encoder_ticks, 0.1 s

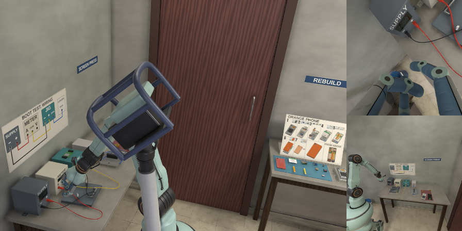R joints 18 6 134 84 19 72, 443 -74 1006, 56 12 -82, -80 -17 -57, 29, tips 0 26 111, 18 10 147, -18 10 146. Torso joints 278. Base. Camera -250 989 2006, 17 -88 -43, -97 -22 8
2257,2111,3568,3009,2262,2862,29,0,26,111,18,10,147,-18,10,146,278,0,0,2048

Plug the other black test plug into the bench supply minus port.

done
